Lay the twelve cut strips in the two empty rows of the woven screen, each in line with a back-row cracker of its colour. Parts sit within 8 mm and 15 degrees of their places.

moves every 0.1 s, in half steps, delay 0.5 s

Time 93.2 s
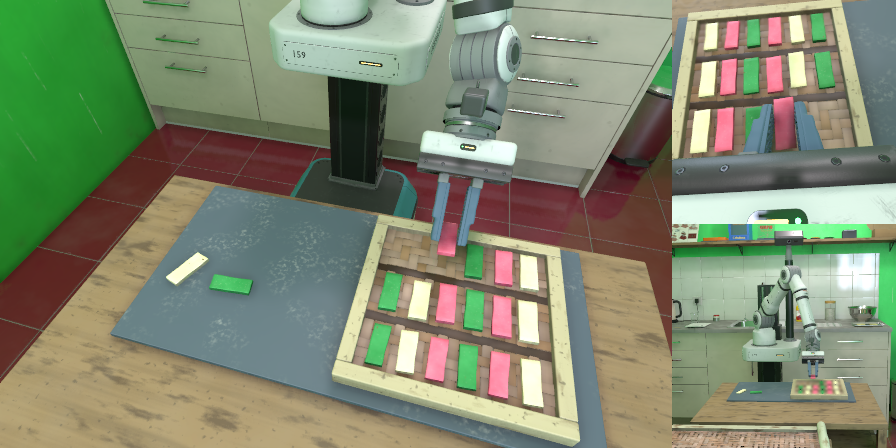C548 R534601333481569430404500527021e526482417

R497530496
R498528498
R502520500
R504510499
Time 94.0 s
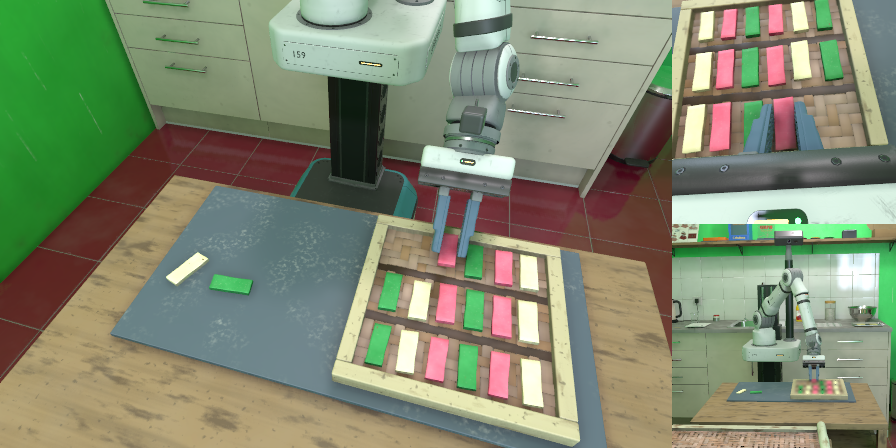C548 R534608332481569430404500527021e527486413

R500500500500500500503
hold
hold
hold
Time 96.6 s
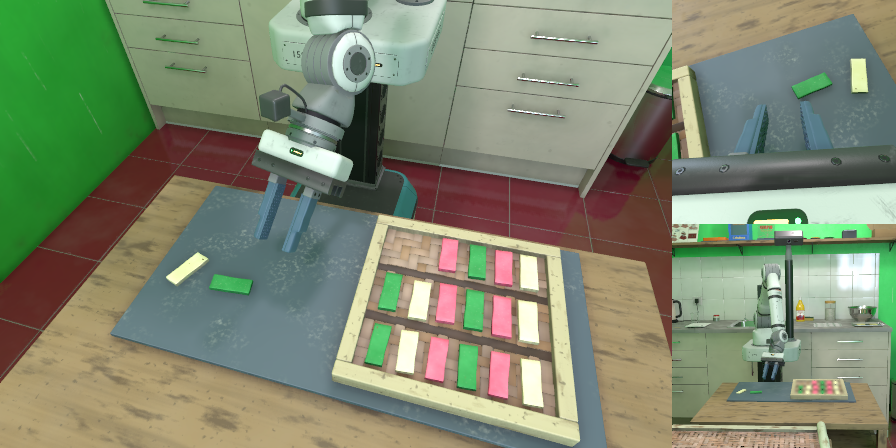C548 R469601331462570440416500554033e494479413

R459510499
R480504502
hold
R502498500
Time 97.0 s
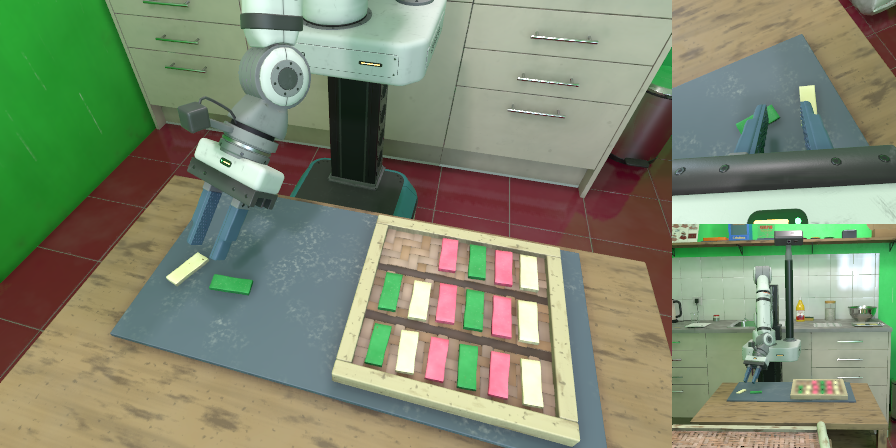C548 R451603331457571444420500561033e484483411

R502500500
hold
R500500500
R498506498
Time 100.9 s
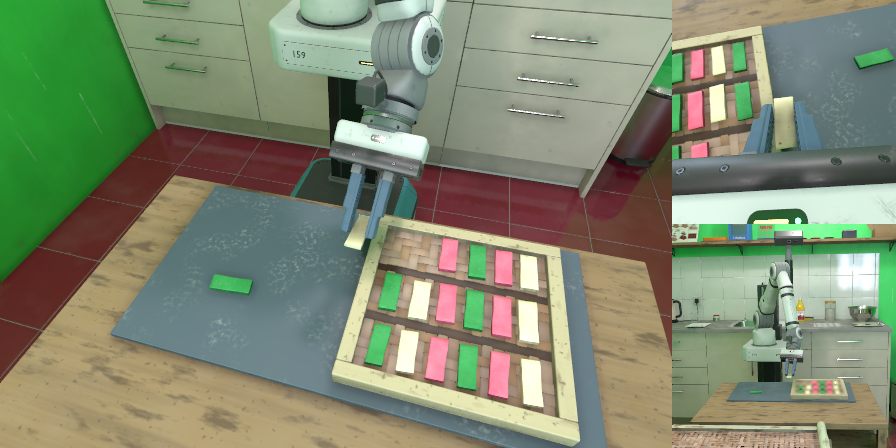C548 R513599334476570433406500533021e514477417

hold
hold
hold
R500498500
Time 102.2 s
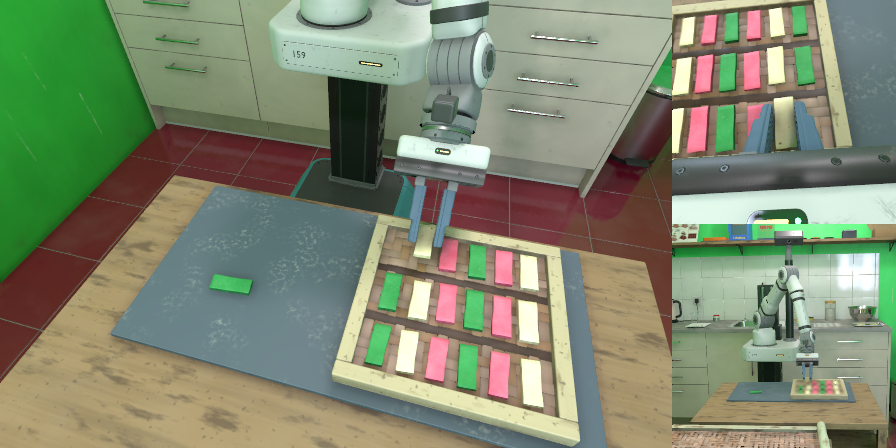C548 R526607334481570432404500527021e522483414

hold
R500498500500498500510
R500498500500498500503
R500500500500500500500
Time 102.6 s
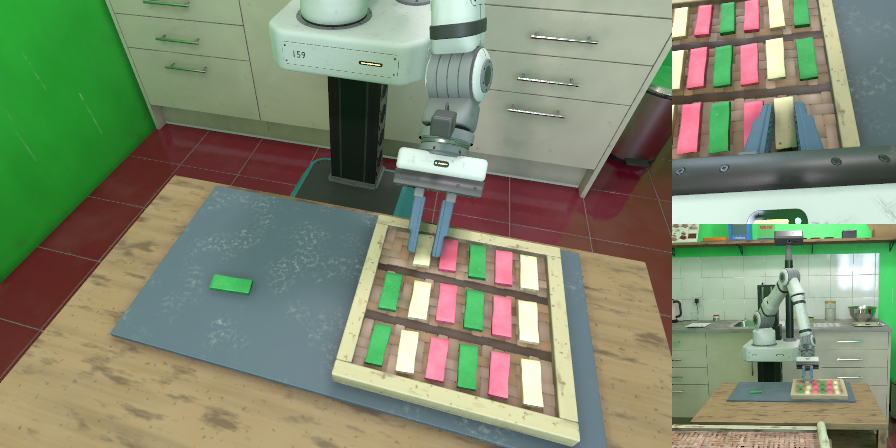C548 R527609334481570431404500527021e523485413

R500500500
hold
hold
hold
hold
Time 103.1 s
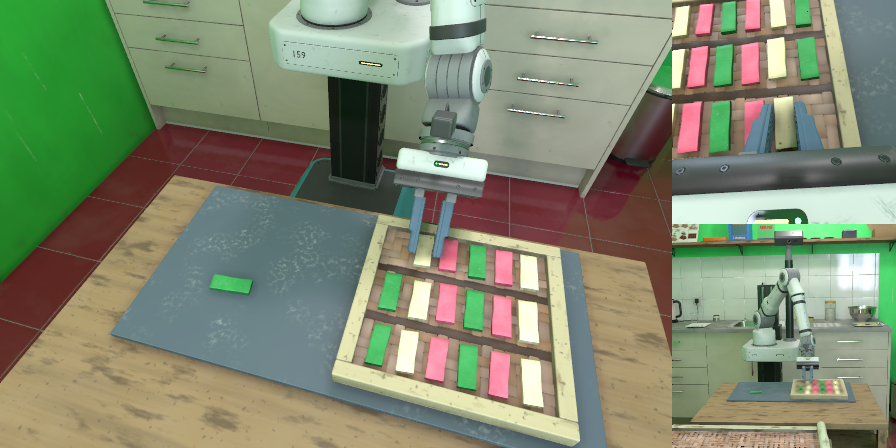C548 R527609334482570431403500526024e523485413

R500486500
R498472500500502500500
R486466499500510500500
R471470495500518500509
R456476492500528500500
R446484492500534500500
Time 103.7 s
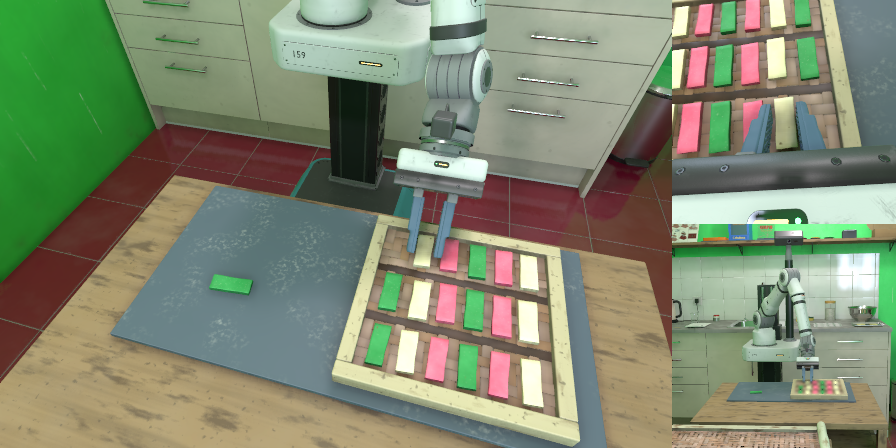C548 R527608334481570431404500526024e523484413

R443490490500536502500
R443494490500538502500
R442496492500538500500
R442498492500538500500
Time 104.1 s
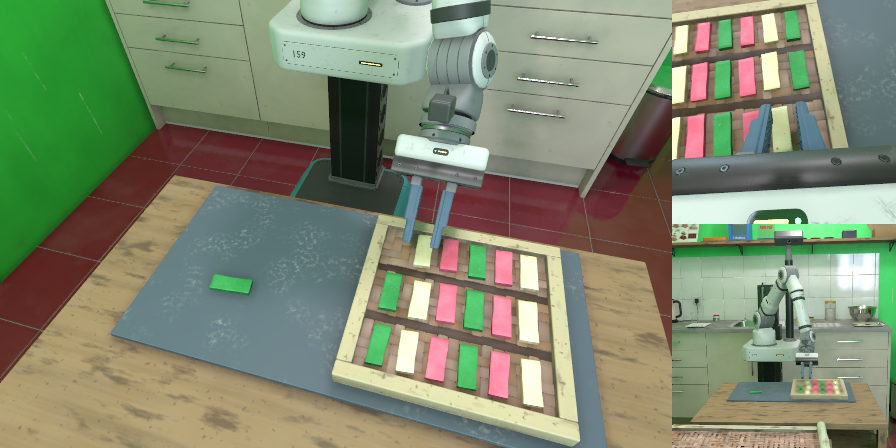C548 R523602333475570433406500535027e521481416

R442498492500538502500
R444500492500536502500
R442500492500536500500
R442500492498538500500
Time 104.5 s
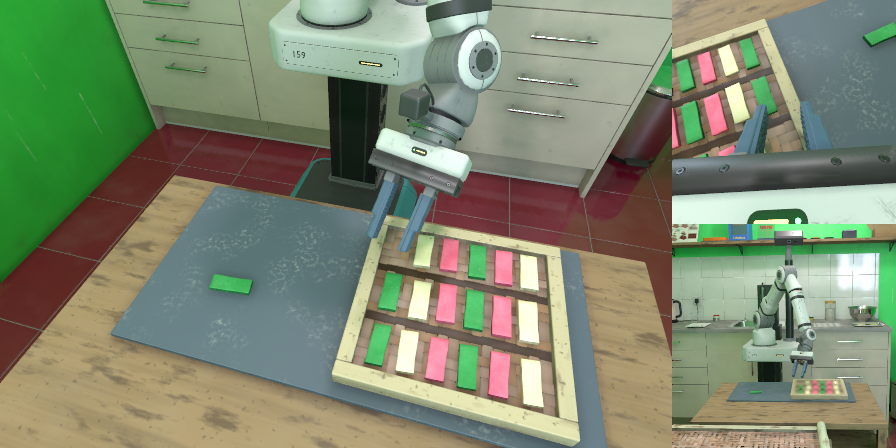C548 R511600331458570443419500559033e518482413

R442504492498538502500
R444504492500536502500
R444504492500536500500
R444502492500538500500
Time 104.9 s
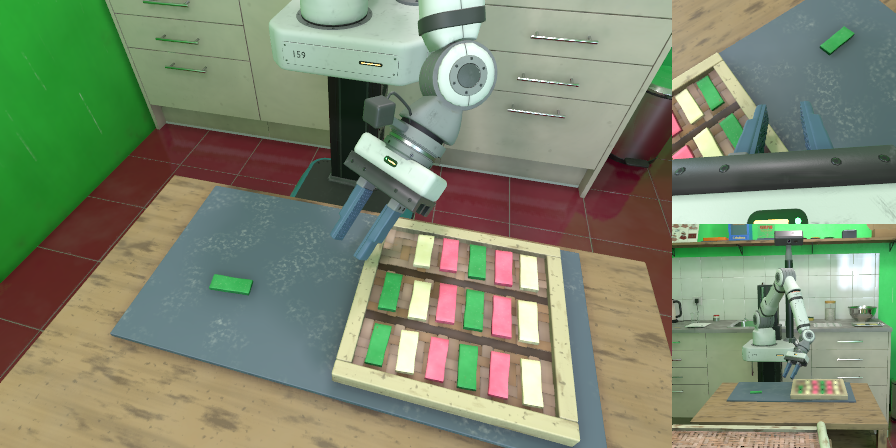C548 R498600329444571456438500578033e515486409

R444506492500538500500
R444506492500536500500
R444508494500536502500
R444508494500536502500
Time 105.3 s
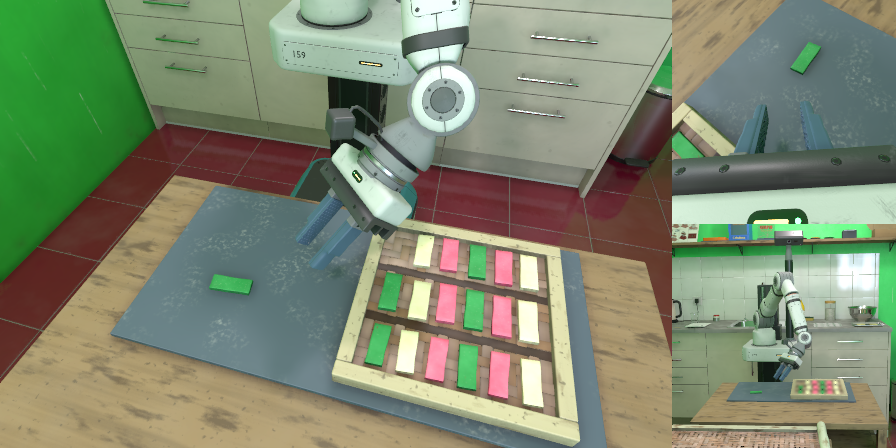C548 R484601327434571475465500594033e511492404

R450510493500532500500
R456510494498528500500
R469508498498522502500
R479506498500514502500
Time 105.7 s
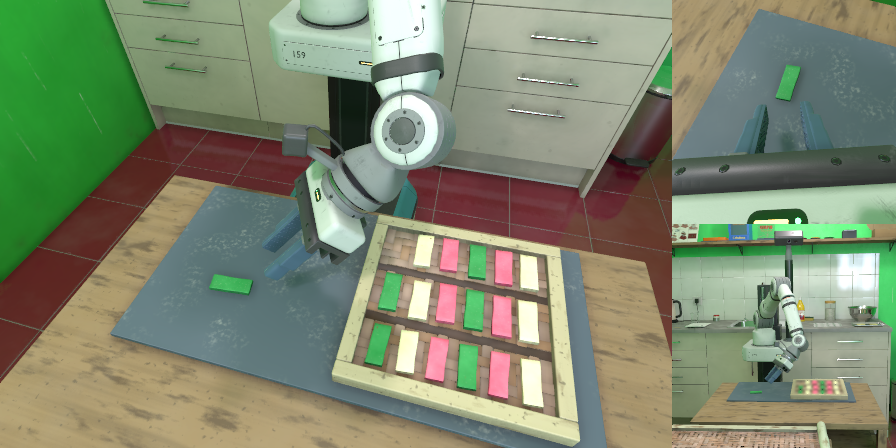C548 R472602326429571494492500600033e506500398

R490502500500506500500
hold
hold
hold
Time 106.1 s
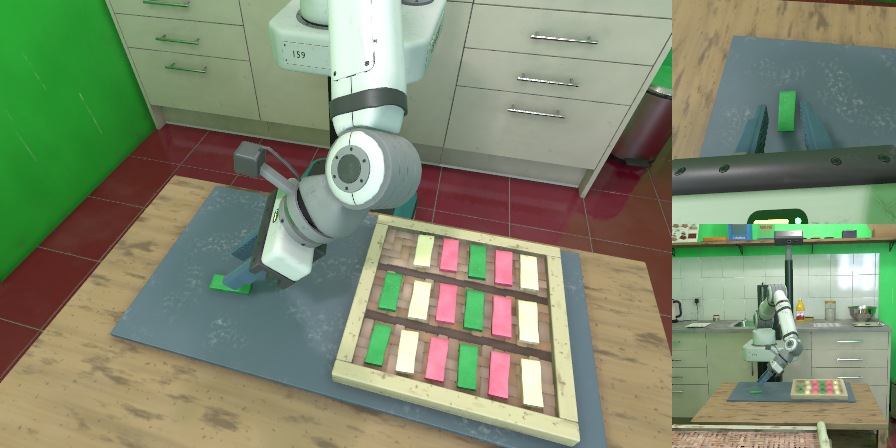C548 R464604325430571508511500599033e500508394

R498512502500502500500
R495524507
R493530507500502500500
R495528507500502500500
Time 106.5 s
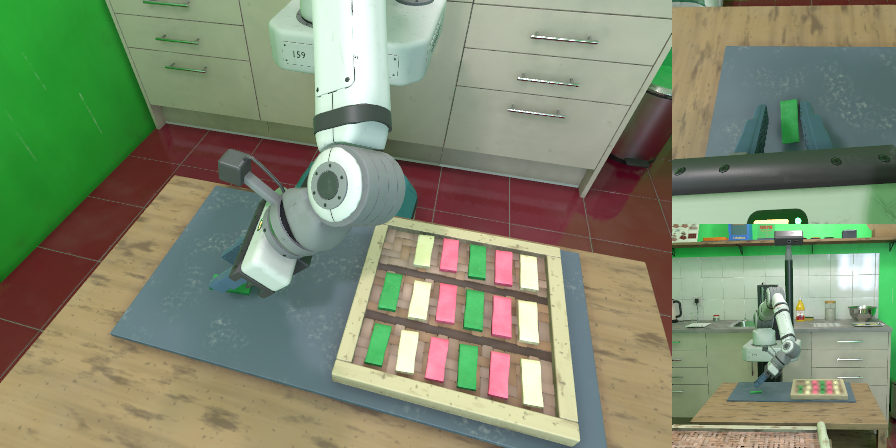C548 R462605325430571511516500599033e499509393

R498518502
R500510500
hold
hold
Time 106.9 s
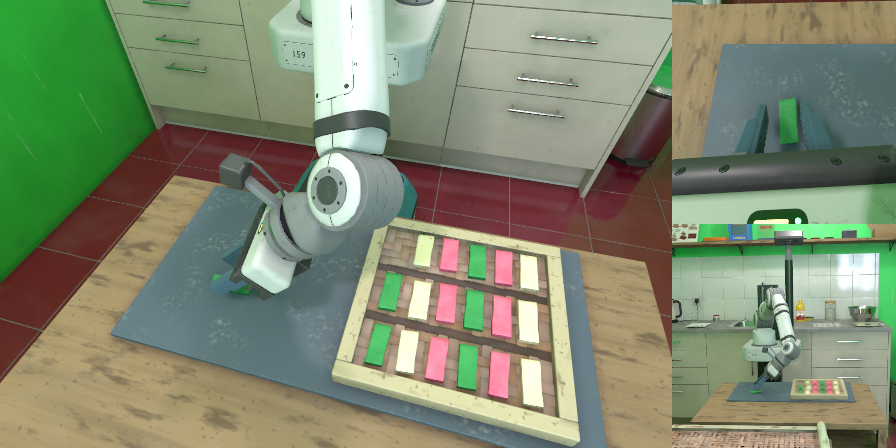C548 R461608325430571512517500599033e499512392

R500500502500500500485
hold
hold
hold
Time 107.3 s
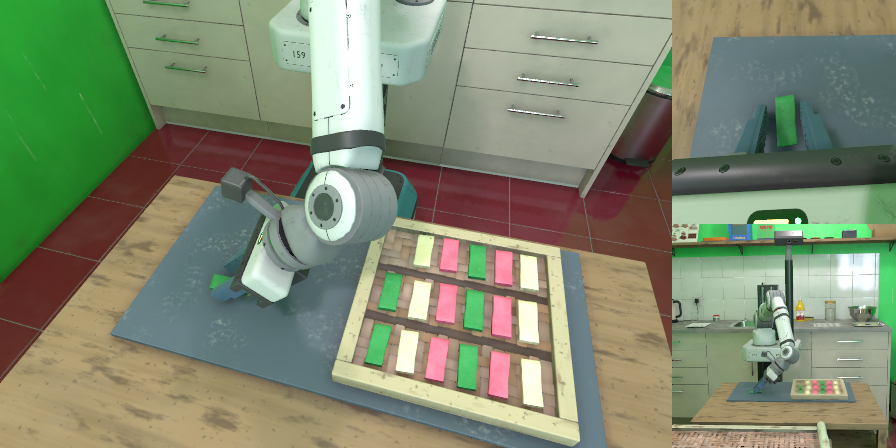C548 R461612326430571513518500598033e499514391

hold
hold
R500486500500500500496
R502472500
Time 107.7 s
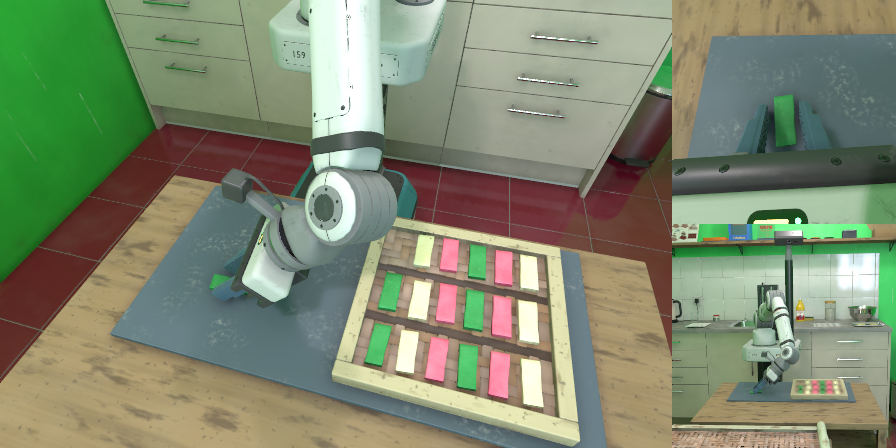C548 R461612326430571513518500598022e499513391

R511458502500492500500
R523454504500482500500
R536460508500474500500
R546470508500466500500
R550480509500462500500
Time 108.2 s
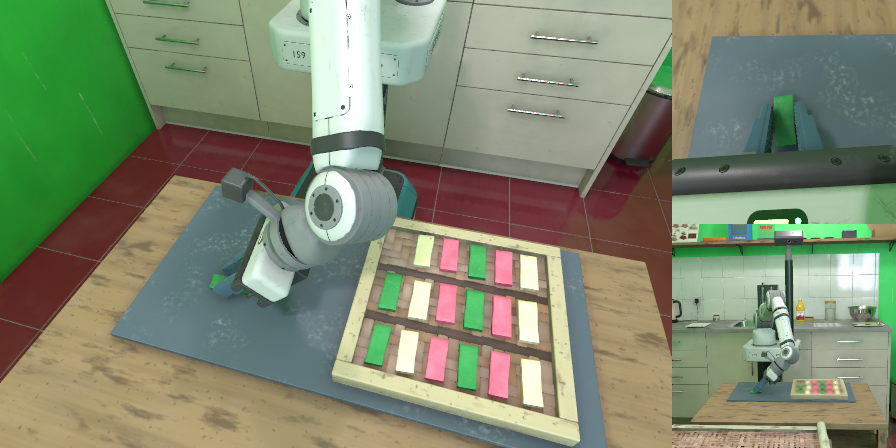C548 R461609326430571512518500598021e499512392

R551484511500462500500
R550488509500464498500
R550492509502464498500
R550496509502462500500
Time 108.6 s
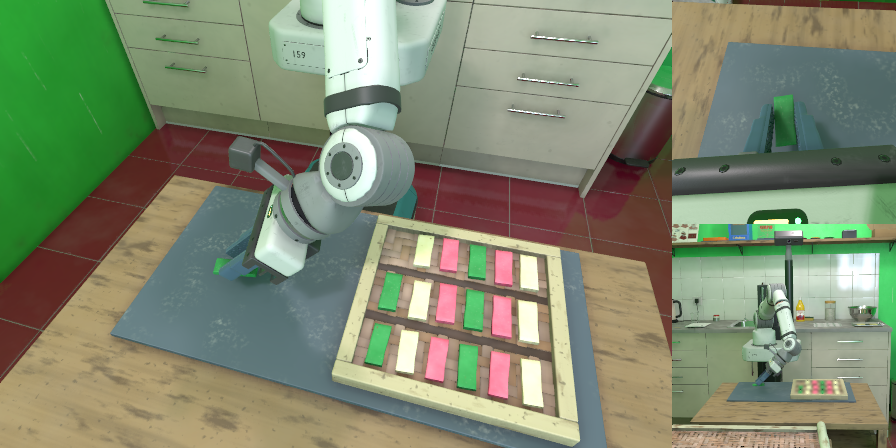C548 R466602327429570502503500600021e503500398

R551496511500462500500
R551496511500462498500
R551498511500462498500
R550500509500462500500
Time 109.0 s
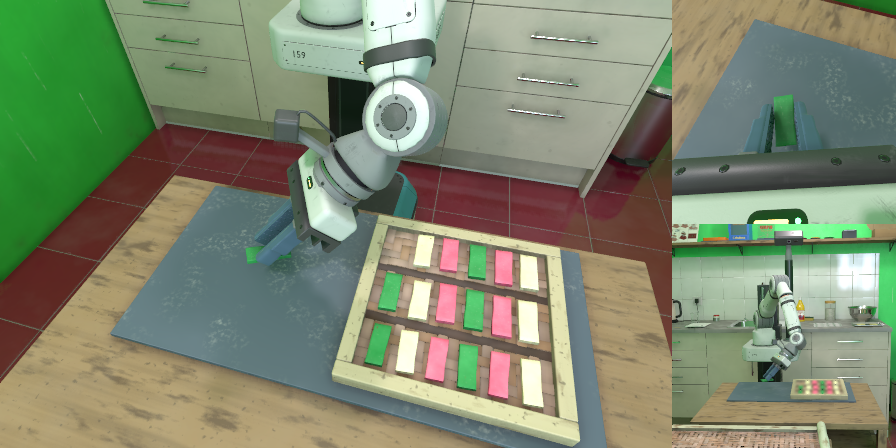C548 R479598329432571480472500596021e508491404

R552502509500462500500
R552504509500462500500
R551504511500462498500
R553504511502462498500
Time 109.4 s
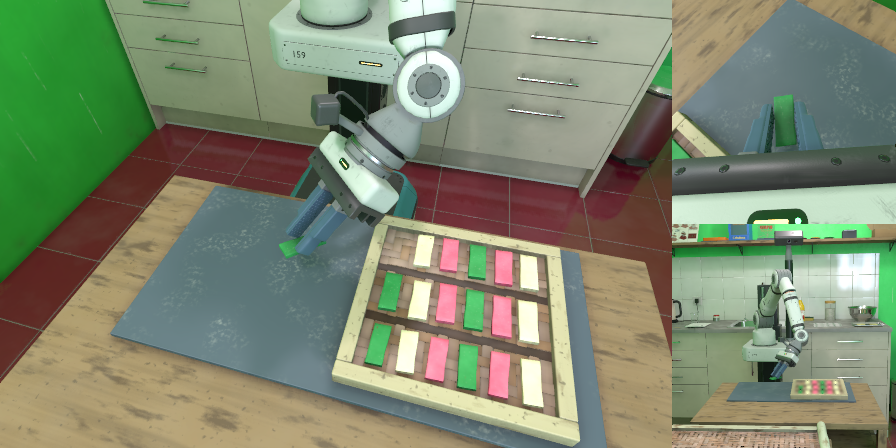C548 R489598331440571462446500584021e512484410

R553506511502462500500
R551506511500462500500
R551508511500464498500
R547508510500466498500
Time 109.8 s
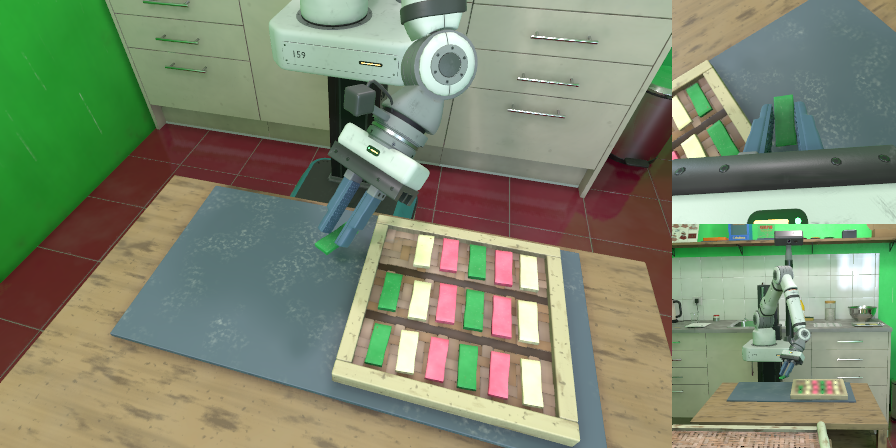C548 R500599333453570447425500566021e515481414

R540510507500470500500
R529508505500478500500
R519504505500486500500
R509502502
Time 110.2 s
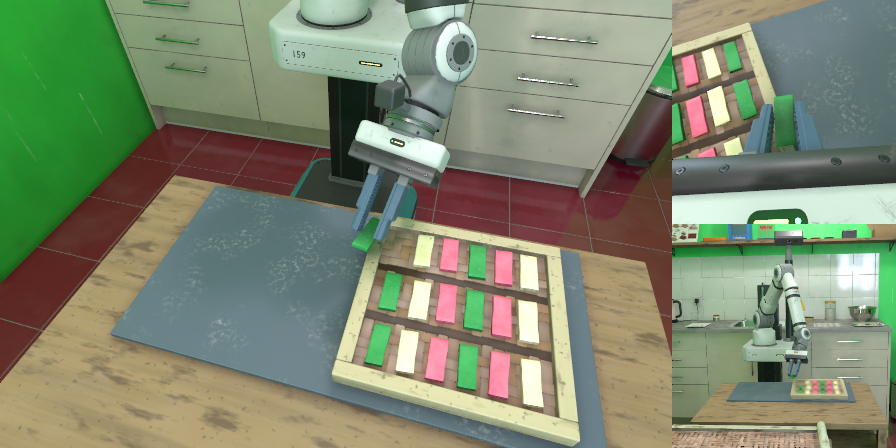C548 R512600336469571436410500543021e516478417

R502500502500498500500
hold
R500500500
R500502500
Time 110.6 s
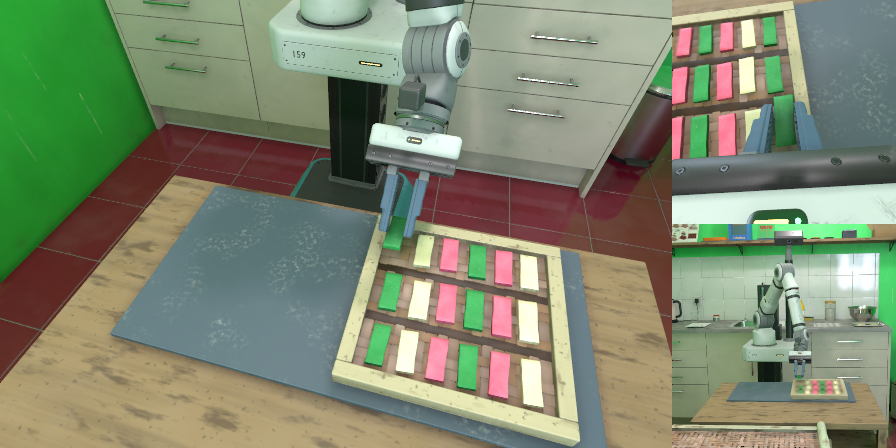C548 R518602337480571432404500527021e517478417

R500512498
R499522496
R501528496
R502528498
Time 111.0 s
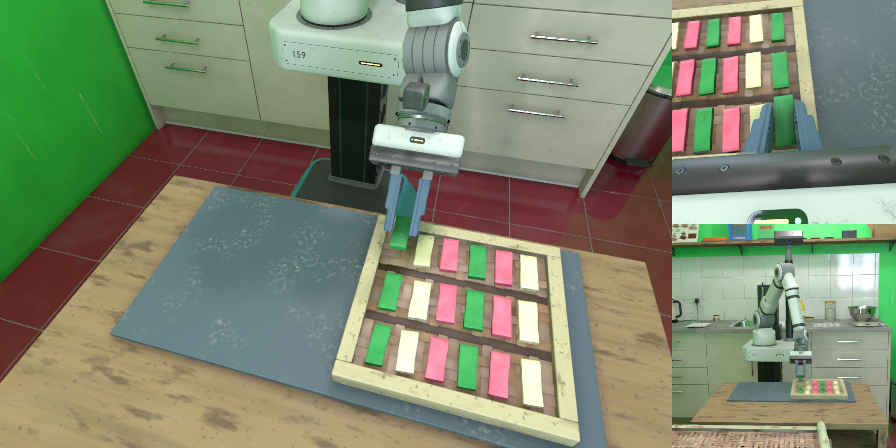C548 R519602337481571432404500526021e517478417

R500520500
R500510500
hold
R500500500
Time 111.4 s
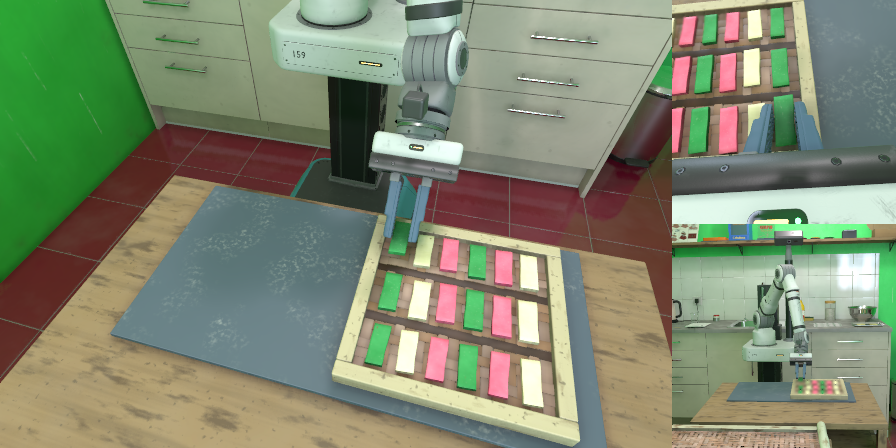C548 R519606336481571432404500527021e518481414

hold
hold
R500500500500500500510
R500500500500500500503
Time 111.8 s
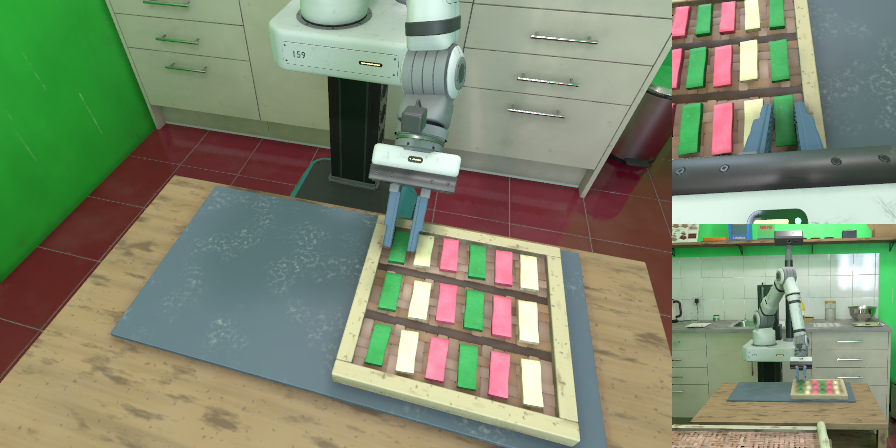C548 R519609336481570432404500527021e518483413

hold
hold
hold
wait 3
R500486500
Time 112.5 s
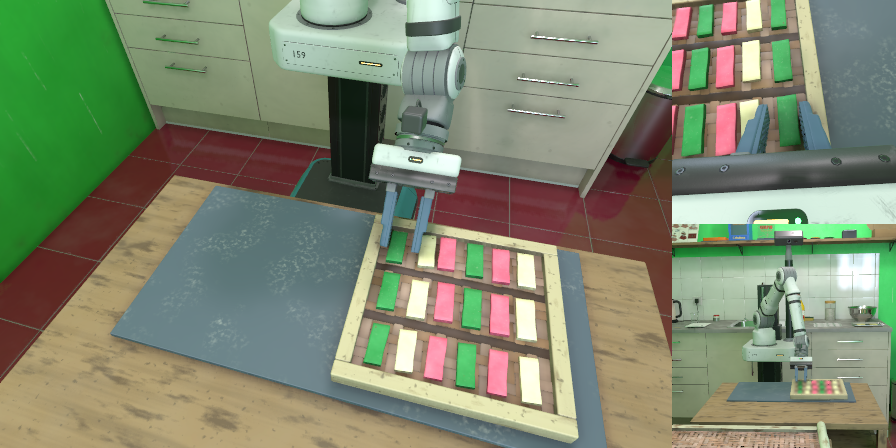C548 R519609336481570432404500527024e518483413

R500472502
R501454506
R504444513500500500540
R507432529500500500540
R512428543500500500540
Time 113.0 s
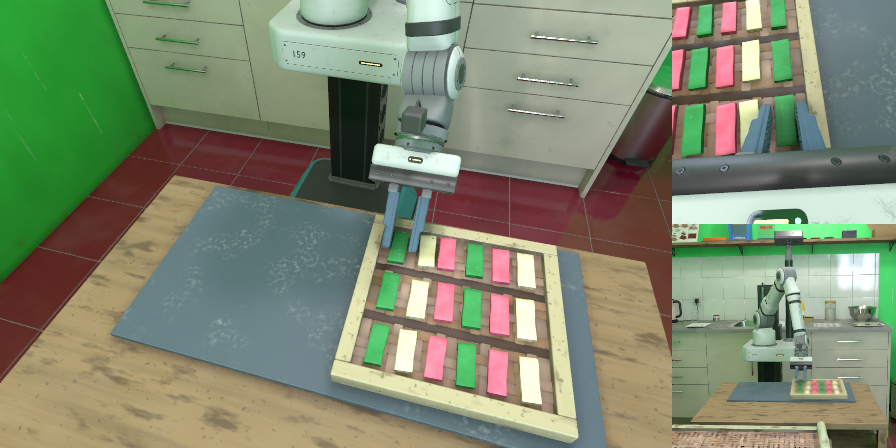C548 R519607336481571432404500527024e518483413

R513434550500500500540
R513448548500500500540
R511464537500500500540
R507478525500500500540
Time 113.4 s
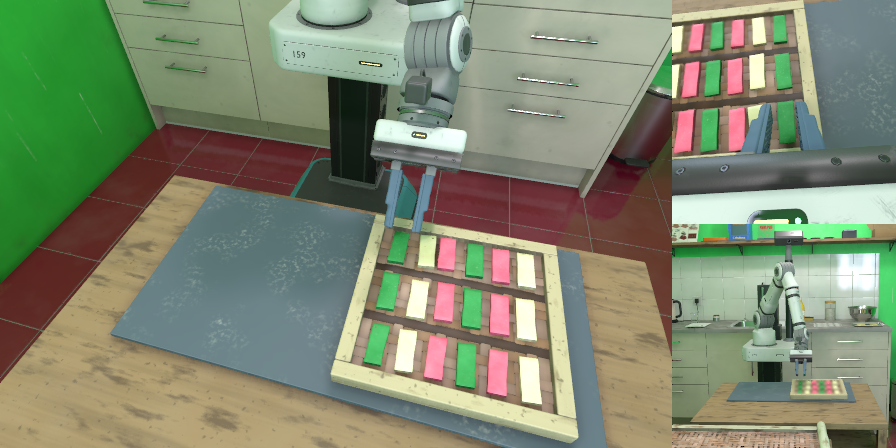C548 R520596339481571432404500527032e517474422

R504490511500500500540
R501496504500500500533
hold
hold
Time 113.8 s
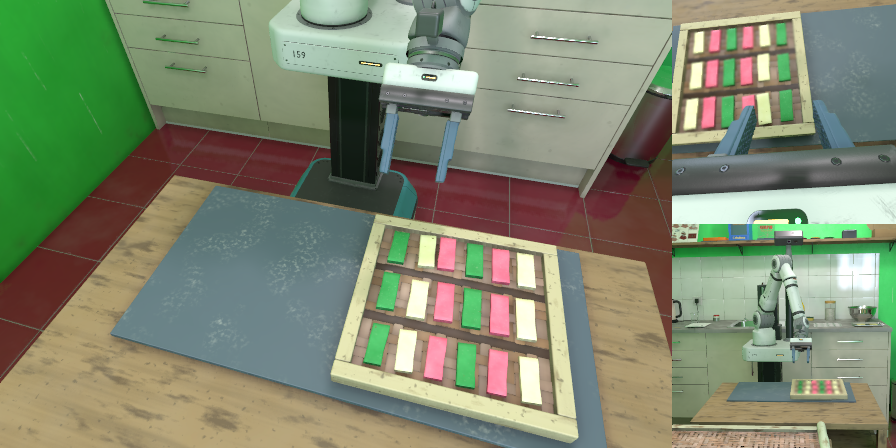C548 R522585349481570431404500526068e516465434

hold
hold
hold
hold
